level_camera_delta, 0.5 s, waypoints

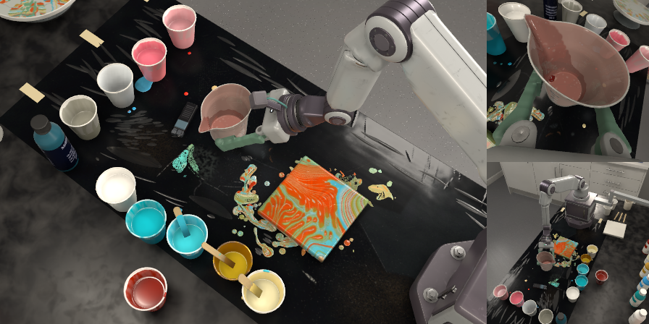R -27 857 491, -82 54 17, 21 1 98, 75. Camera 954, 0 90 43, 100 0 0

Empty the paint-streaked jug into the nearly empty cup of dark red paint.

R529562530500521500498
